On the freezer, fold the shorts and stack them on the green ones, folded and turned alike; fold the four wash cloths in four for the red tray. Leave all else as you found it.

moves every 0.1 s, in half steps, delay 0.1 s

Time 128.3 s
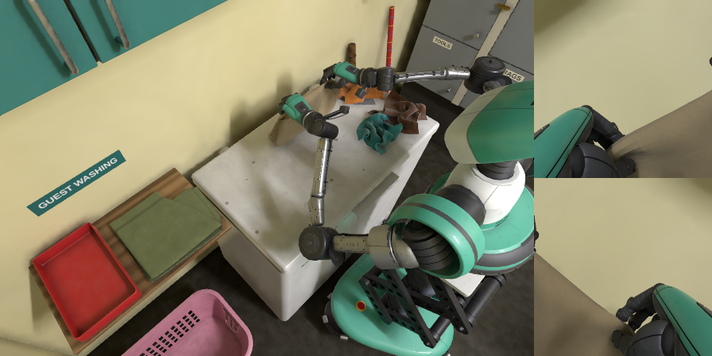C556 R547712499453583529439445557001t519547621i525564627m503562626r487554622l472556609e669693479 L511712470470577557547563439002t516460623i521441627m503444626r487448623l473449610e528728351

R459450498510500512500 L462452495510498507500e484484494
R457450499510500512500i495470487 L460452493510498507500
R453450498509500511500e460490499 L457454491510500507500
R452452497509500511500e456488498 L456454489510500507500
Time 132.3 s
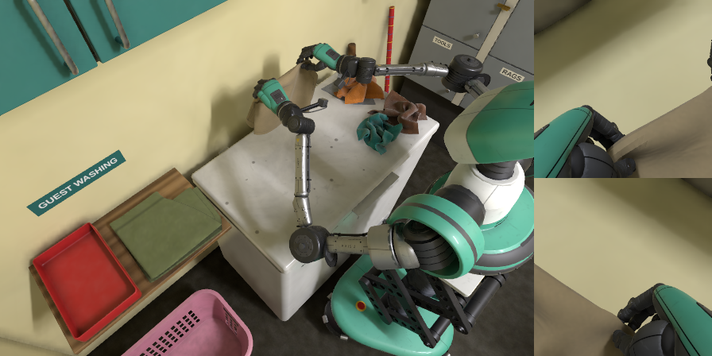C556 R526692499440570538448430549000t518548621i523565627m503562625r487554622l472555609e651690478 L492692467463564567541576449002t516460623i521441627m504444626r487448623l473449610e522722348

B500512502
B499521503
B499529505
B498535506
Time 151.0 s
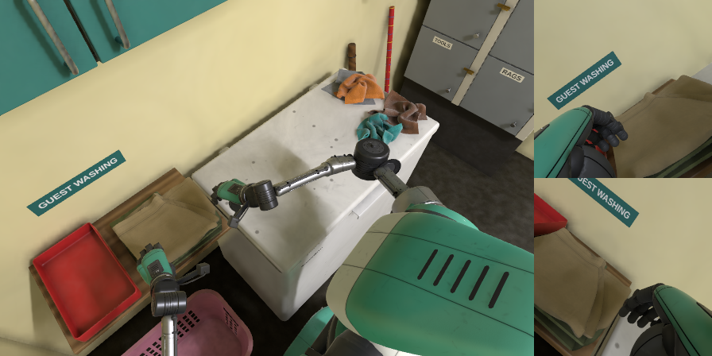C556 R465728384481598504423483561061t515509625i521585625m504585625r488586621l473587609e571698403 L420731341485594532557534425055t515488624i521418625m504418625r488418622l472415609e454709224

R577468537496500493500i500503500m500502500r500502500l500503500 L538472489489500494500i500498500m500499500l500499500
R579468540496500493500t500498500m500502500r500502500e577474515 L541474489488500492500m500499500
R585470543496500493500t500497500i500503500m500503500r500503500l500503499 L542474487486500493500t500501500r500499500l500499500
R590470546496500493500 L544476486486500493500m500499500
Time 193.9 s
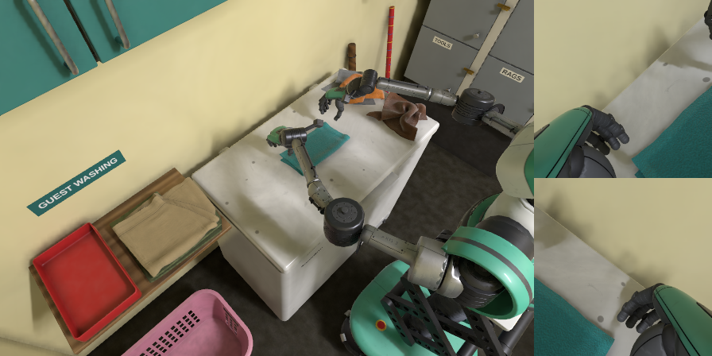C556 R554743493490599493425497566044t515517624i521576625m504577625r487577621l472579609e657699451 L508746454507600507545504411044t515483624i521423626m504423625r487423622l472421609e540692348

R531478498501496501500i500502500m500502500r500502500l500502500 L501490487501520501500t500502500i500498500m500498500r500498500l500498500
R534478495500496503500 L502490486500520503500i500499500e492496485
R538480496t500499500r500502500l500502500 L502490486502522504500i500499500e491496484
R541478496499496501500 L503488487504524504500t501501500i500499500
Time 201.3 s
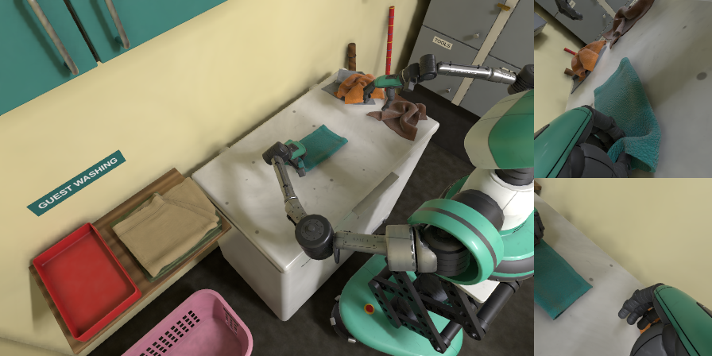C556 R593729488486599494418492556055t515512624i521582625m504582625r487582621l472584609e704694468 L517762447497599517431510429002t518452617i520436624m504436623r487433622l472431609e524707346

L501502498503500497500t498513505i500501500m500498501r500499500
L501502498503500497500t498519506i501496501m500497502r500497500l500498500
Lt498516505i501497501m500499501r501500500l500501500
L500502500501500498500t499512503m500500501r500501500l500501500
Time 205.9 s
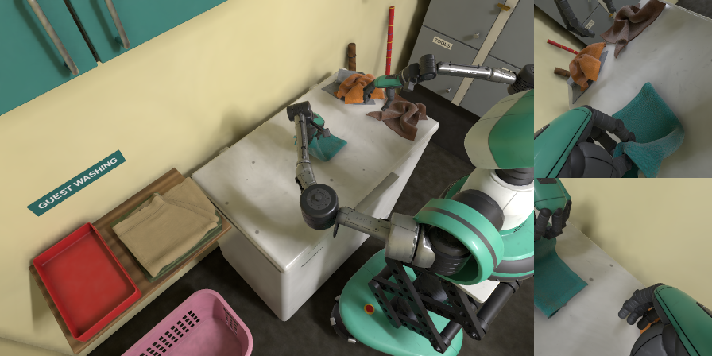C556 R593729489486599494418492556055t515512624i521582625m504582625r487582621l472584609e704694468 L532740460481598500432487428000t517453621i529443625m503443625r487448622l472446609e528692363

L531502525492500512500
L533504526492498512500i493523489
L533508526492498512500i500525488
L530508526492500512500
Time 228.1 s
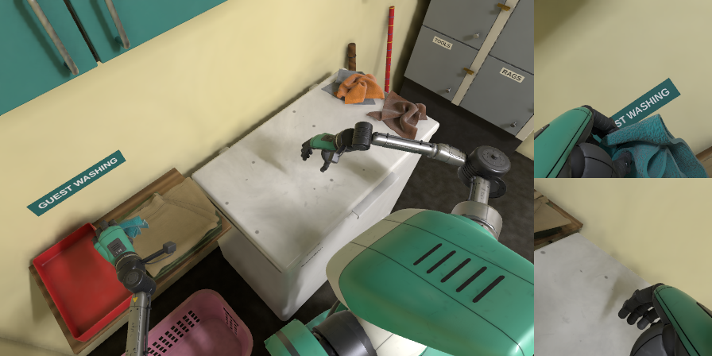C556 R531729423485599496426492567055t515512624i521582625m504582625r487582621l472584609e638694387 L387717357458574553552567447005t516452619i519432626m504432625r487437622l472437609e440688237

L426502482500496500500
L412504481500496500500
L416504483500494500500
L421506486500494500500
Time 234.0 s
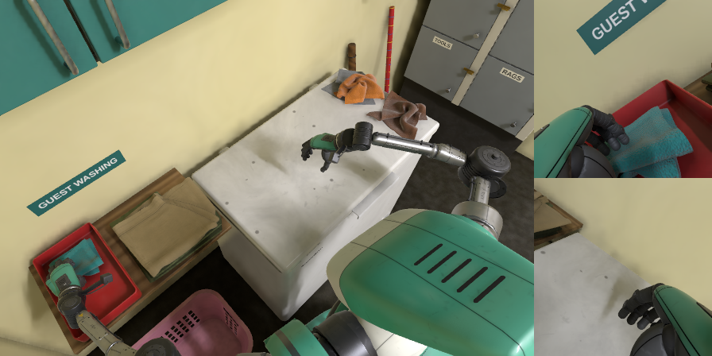C556 R531729423485599496426492567055t515512624i521582625m504582625r487582621l472584609e638694387 L340758344471588538563547438043t515483623i521425625m504424625r487424621l472422609e437702272

L501506498t499513501i500499500m500499500r500499500l500498500
L507506493497502498500
L513506484t499514500i500497500m500497500r500497500l500497500
L516506479497500498500
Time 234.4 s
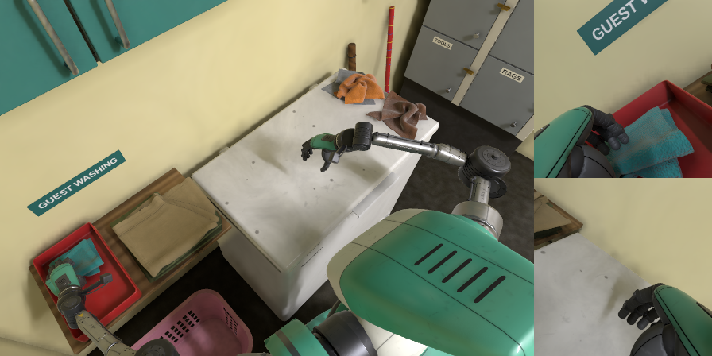C556 R531729423485599496426492567055t515512624i521582625m504582625r487582621l472584609e638694387 L341758343472589537563546437046t515485624i521424625m504424625r487423621l472420609e436700269

L516504479495500497500t499515500i500497500m500497500r500497500l501497500
L515502481495502497500i500498500r500498500
L515500484495502497500l500499500
L514494485493500496500t499509500
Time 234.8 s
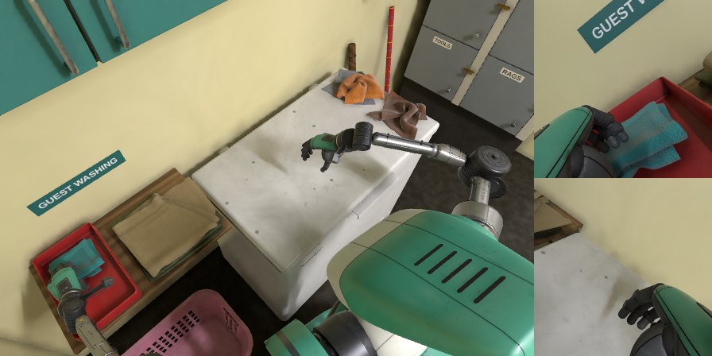C556 R531729423485599496426492567055t515512624i521582625m504582625r487582621l472584609e638694387 L344757339474590535563543436055t515491624i521421625m504420625r487420621l473417609e435695262

L512482486493500496500t499507500
L510464488496500495500t499502500
L512452489494500494500t500491500
L513450487494500494500t501489500e499452483
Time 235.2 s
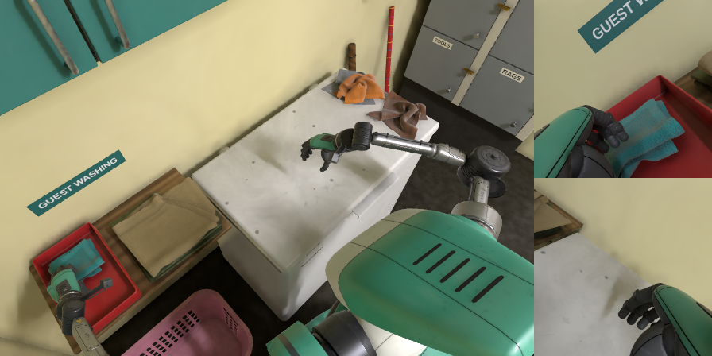C556 R531729423485599496426492567055t515512624i521582625m504582625r487582621l472584609e638694387 L346754337477592531565538434063t514498624i521420625m504420625r487420621l472417609e435689259

L513450487493500496500e504454479
L520456487493502496500t500495500e504458476
L527458489494502494500t500498500i500499500m500499500r500499500l500499500e505468470
L537464491494502494500e509482461
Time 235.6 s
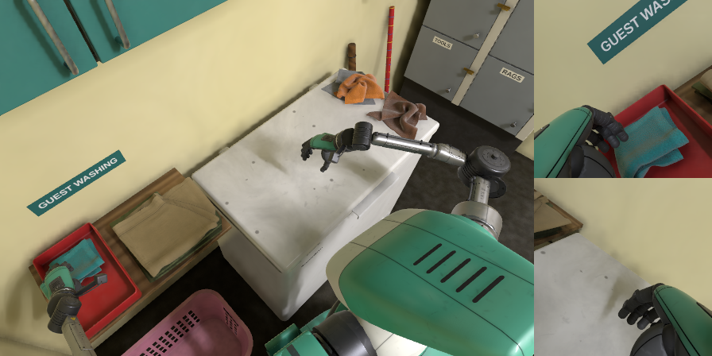C556 R531729423485599496426492567055t515512624i521582625m504582625r487582621l472584609e638694387 L351743334481594527565533432052t515487624i521420625m504420625r487420621l472417609e436677253

L539466495496506495500
L524478496
hold
L502500501498500499500
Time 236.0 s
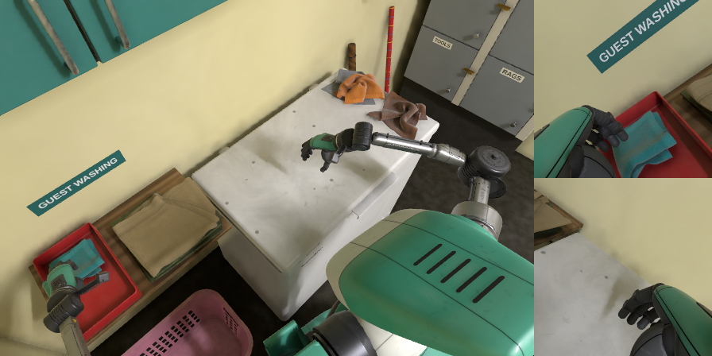C556 R531729423485599496426492567055t515512624i521582625m504582625r487582621l472584609e638694387 L357737333484595526564530429053t515487624i521419625m504419625r487419621l472416609e437675247

hold
hold
hold
hold
L503496509502502501500
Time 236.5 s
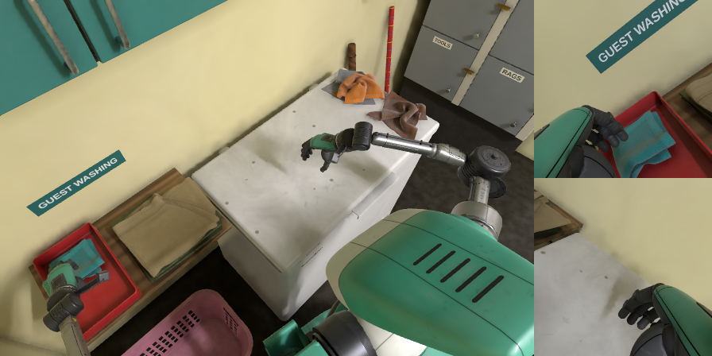C556 R531729423485599496426492567055t515512624i521582625m504582625r487582621l472584609e638694387 L357737333485596525565529429053t515487624i521419625m504419625r487419621l472416609e437675247

L510490525506506502500
L518482543511510505500
L525474560516512508500
L533466574519514510500
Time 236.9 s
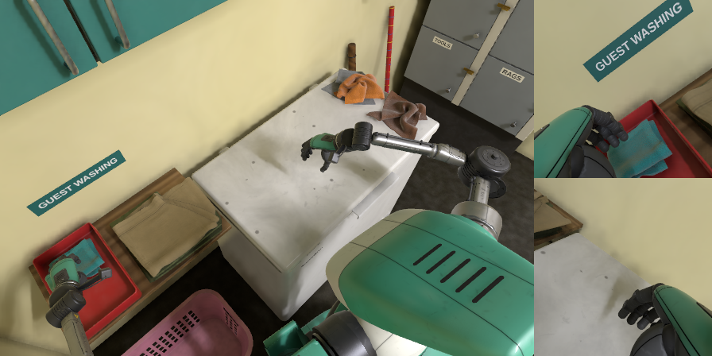C556 R531729423485599496426492567055t515512624i521582625m504582625r487582621l472584609e638694387 L360734340484594531560535428053t515487624i521419625m504419625r487419621l472416609e437676249

L541456587524516511500
L547448593527516513500
L555444596531514515500
L559438596533512515500
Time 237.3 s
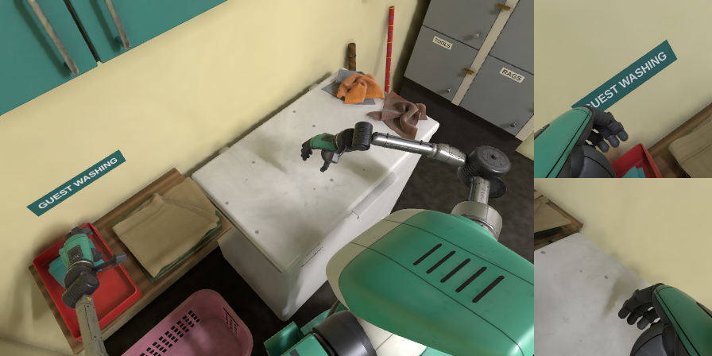C556 R531729423485599496426492567055t515512624i521582625m504582625r487582621l472584609e638694387 L368724359480585549548552430053t515487624i521419625m504419625r487419621l472416609e436678252

L560432594534508513500e495514526
L560432587533502512500e496516524
L561434578532496509500e496522524
L558444564526490505500e497532519
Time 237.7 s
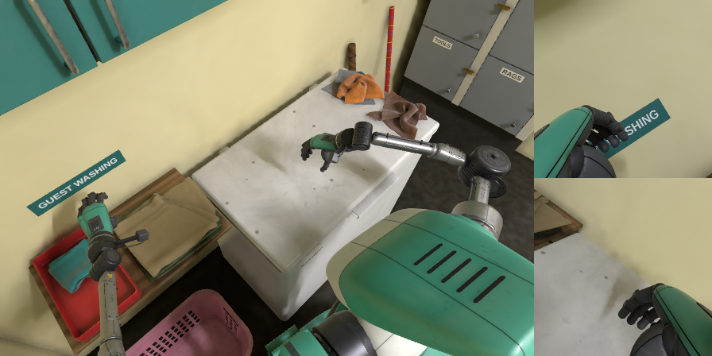C556 R531729423485599496426492567055t515512624i521582625m504582625r487582621l472584609e638694387 L381709380474568569539572443053t515487624i521419625m504419625r487419621l472416609e435681258

L553448551521484502500e498532518
L547466538514482497500e498534521
L545476527507480490500e501538517
L545492515497480486500e502538516
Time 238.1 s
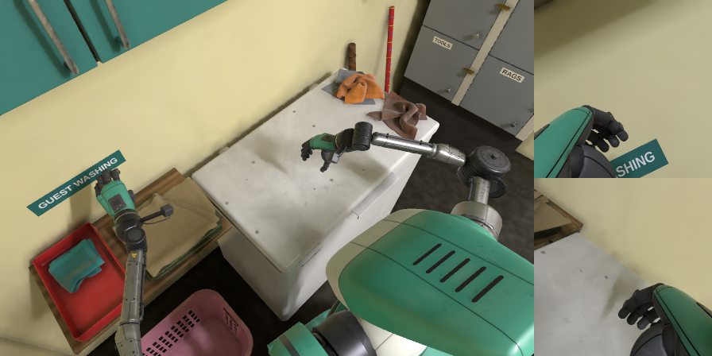C556 R531729423485599496426492567055t515512624i521582625m504582625r487582621l472584609e638694387 L391699390466559573546579458053t515487624i521419625m504419625r487419621l472416609e435688262

L546508504488484482500e503538514
L548518493482488481500e503540509
L553530485474494478500e506540506
L558536478469500477500e507540504
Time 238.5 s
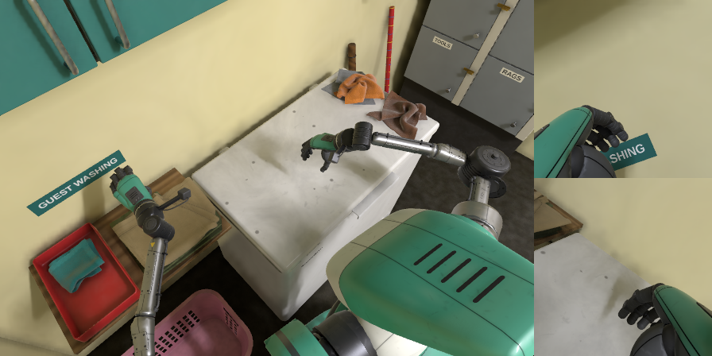C556 R531729423485599496426492567055t515512624i521582625m504582625r487582621l472584609e638694387 L402703389467571563561566456053t515487624i521419625m504419625r487419621l472416609e436697264

L562534471467506478500e508540503
L565536463464512479500e509540501
L567532460464518481500e509536497
L565528456468524484500e511532495
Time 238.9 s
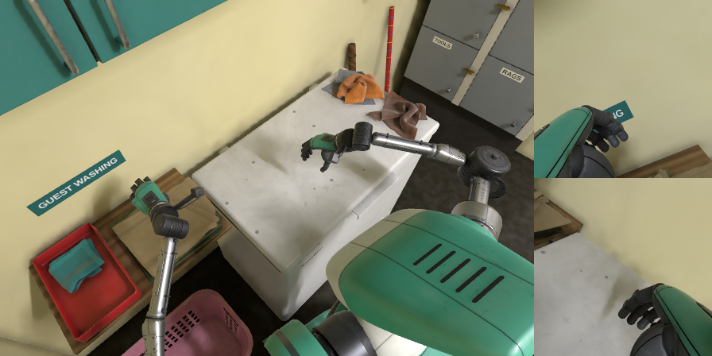C556 R531729423485599496426492567055t515512624i521582625m504582625r487582621l472584609e638694387 L416712382484589543567542439053t515487624i521419625m504419625r487419621l472416609e438705264

L561522454470526483500e510532492
L556516455474526485500e509528494
L549514458478526490500e509524494
L541508463482524491500e509520494
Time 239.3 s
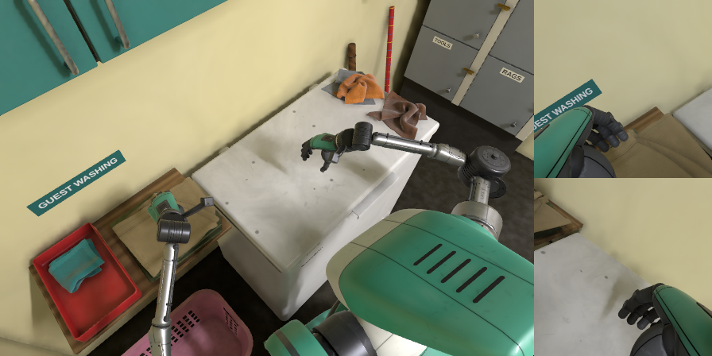C556 R531729423485599496426492567055t515512624i521582625m504582625r487582621l472584609e638694387 L429717372501597525557520420053t515487624i521419625m504419625r487419621l472416609e440712262

L534504467486520493500e506516494
L525504473489516495500e505512496
L518502480493512496500e504510498
L509500489497508498500
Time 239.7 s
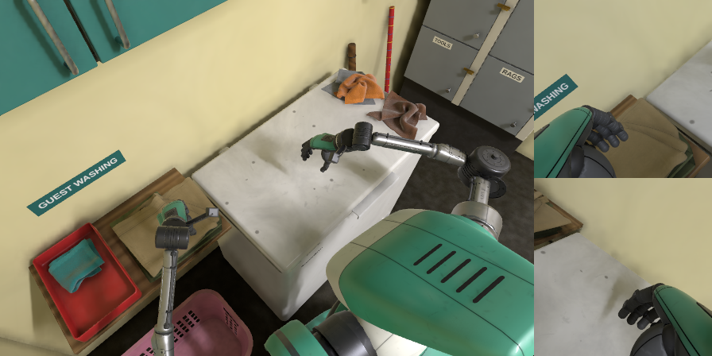C556 R531729423485599496426492567055t515512624i521582625m504582625r487582621l472584609e638694387 L437719365508599515546510412053t515487624i521419625m504419625r487419621l472416609e441714260

hold
hold
hold
L500498500
B500497500
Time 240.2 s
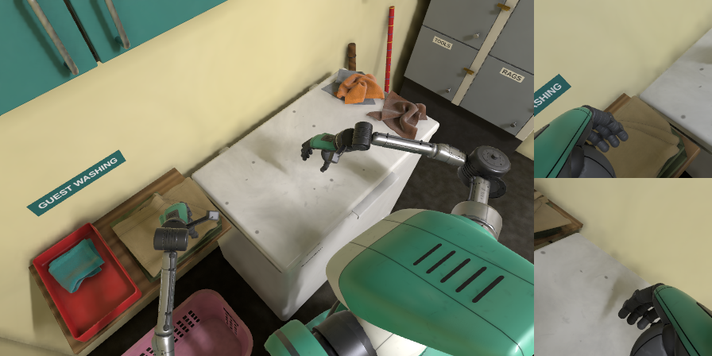C556 R531729423485599496426492567055t515512624i521582625m504582625r487582621l472584609e638694387 L437719364509599514543509410053t515487624i521419625m504419625r487419621l472416609e441715260

B500492501
B499486502
B499480503
B499474504
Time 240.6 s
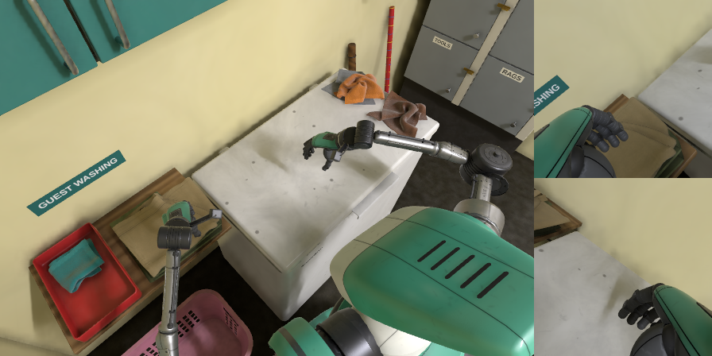C556 R534729424485599496426492567055t515512624i521582625m504582625r487582621l472584609e641694389 L440719365509599514544509411053t515487624i521419625m504419625r487419621l472416609e444715261

B499469504
B498465505
B498460506
B498455506
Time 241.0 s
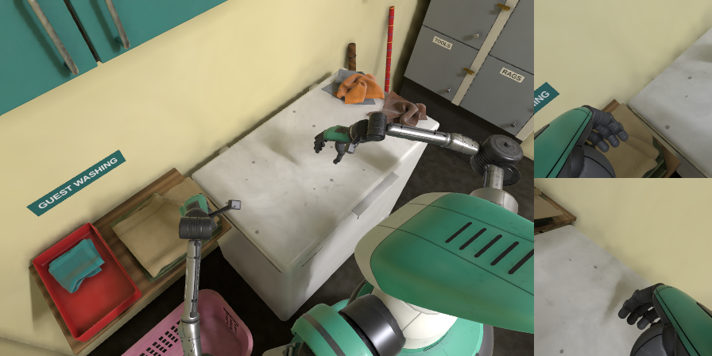C556 R546729432485599495425492566055t515512624i521582625m504582625r487582621l472584609e654694399 L453719371509599514545509411053t515487624i521419625m504419625r487419621l472416609e459715268

B498451507
B498448507
B498445508
B497442508
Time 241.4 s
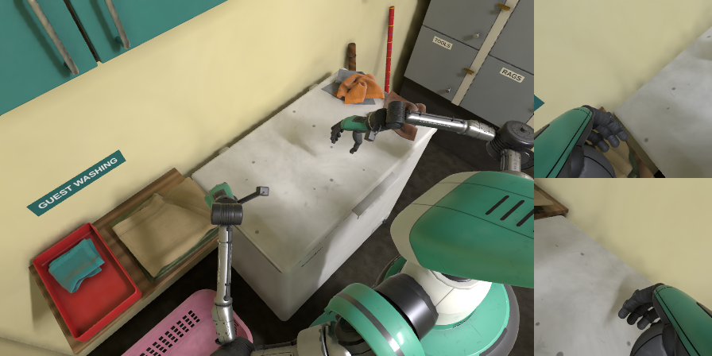C556 R562729444485599495424492564055t515512624i521582625m504582625r487582621l472584609e670694413 L470719381508599514547509412053t515487624i521419625m504419625r487419621l472416609e478715278

B497440508
B497439508
B498438509
B498437509
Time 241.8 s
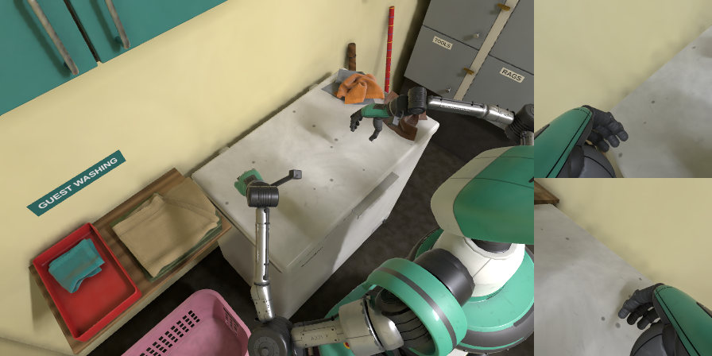C556 R581729457485599495422492562055t515512624i521582625m504582625r487582621l472584609e690694429 L491719392508599515549509413053t515487624i521419625m504419625r487419621l472416609e501715289

B497437509
B497438509
B497439508
B498441508
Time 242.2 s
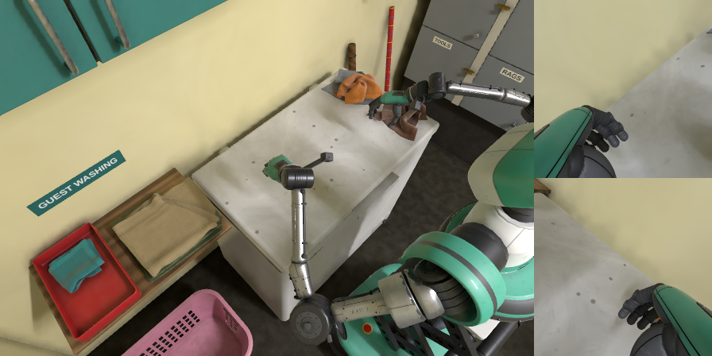C556 R599729472485599494420492560055t515512624i521582625m504582625r487582621l472584609e709694446 L511719404507599515552509415053t515487624i521419625m504419625r487419621l472416609e524715302

B498443508
B498446508
B498449507
B498453506
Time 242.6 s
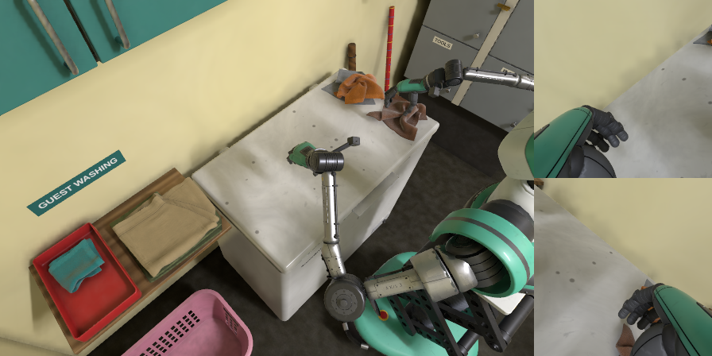C556 R615729485486599494419492558055t515512624i521582625m504582625r487582621l472584609e725694462 L529719415507599515554509416053t515487624i521419625m504419625r487419621l472416609e544715313

B498458506
B498462505
B498467505
B499472504
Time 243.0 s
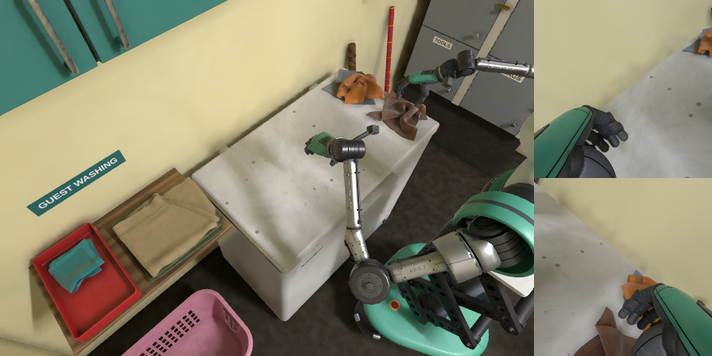C556 R626729494486599494418492557055t515512624i521582625m504582625r487582621l472584609e737694473 L541719423507599515555509417053t515487624i521419625m504419625r487419621l472416609e558715321

B499477503
B499483502
B499489502
B500495501
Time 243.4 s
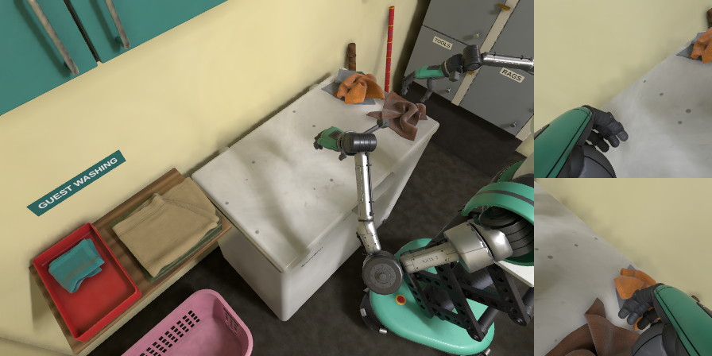C556 R632729499486599493418492556055t515512624i521582625m504582625r487582621l472584609e742694478 L547719427507599515556509417053t515487624i521419625m504419625r487419621l472416609e565715325

hold
hold
hold
hold
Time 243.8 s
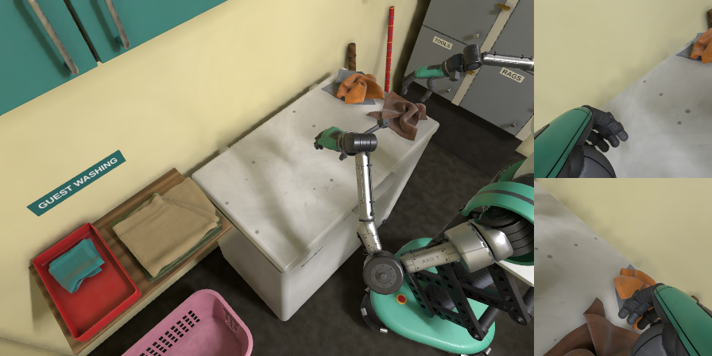C556 R631729499486599494418492556055t515512624i521582625m504582625r487582621l472584609e742694479 L546719427507599515556509417053t515487624i521419625m504419625r487419621l472416609e565715325

hold
hold
hold
R507502501 L529510509t500501500i500499500m500499500r500499500
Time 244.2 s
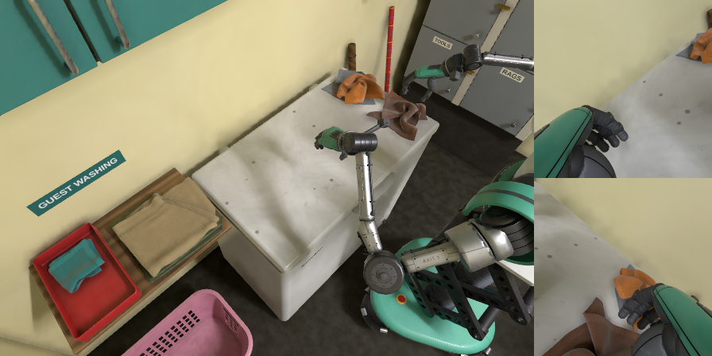C556 R631729499486599494418492556055t515512624i521582625m504582625r487582621l472584609e742694479 L547719427507599515556509417053t515487624i521419625m504419625r487419621l472416609e565715325

R516506503 L559520520500502500500
R521508503499502502500 L574522528500504500500
R521510503t500501500i500499500r500499500l500499500 L573522529i500501500m500501500r500501500
R519510503500502500500m500499500 L570522529501502498500m500501500
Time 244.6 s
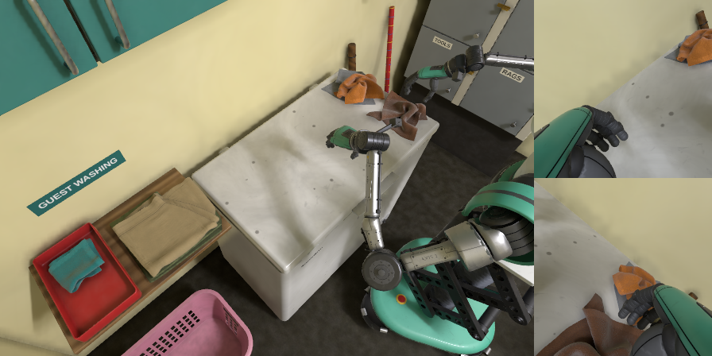C556 R635730499485599493418491557055t515512624i521582625m504582625r487582621l472584609e745694477 L558723432507599515554509416054t515488624i521419625m504419625r487418621l472416609e566717328

R517510505500502500500m499500500 L570522529501504498500t500499500m499500500l500501500
R517510505m500499500 L569522531m500501500
R519512503500502503500r500499500 L570522532
R519514503t500501500i500499500m500499500 L570522532503504500500
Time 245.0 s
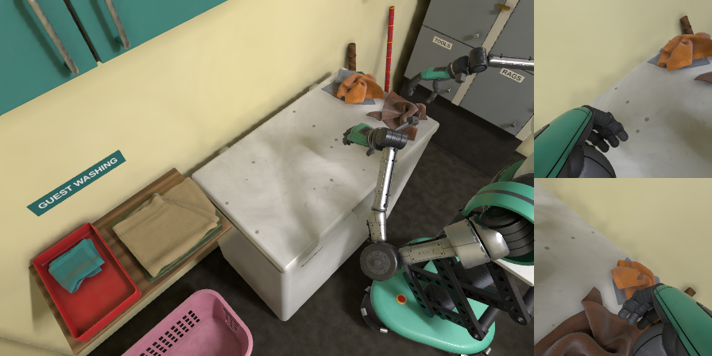C556 R639733500484599494419491558053t515513624i521581625m504581625r487581621l472583609e750693475 L575729439508599515553509416052t515487624i521420625m504420625r487419621l472417609e568723337

R519512503499502502500m500499500 L569522534
R517512505499504502500 L569522534
R517514505r500499500l500499500 L569520534500502500500t500499500r500501500l500501500
R517514505500502500500t500501500m500499500 L569522537501504498500i500501500
